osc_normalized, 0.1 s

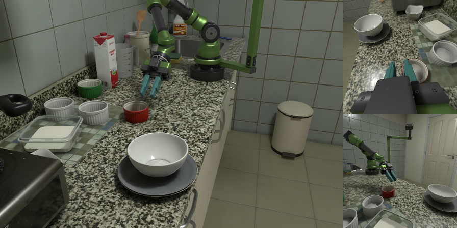R 504 163 101, 73 36 -59, 48 -87 6, 26. Camera 1073 879 476, -62 -65 -45, -73 69 0

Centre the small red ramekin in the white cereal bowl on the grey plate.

[0.000, 0.000, 0.000, 0.000, 0.000, 0.000, 0.46]
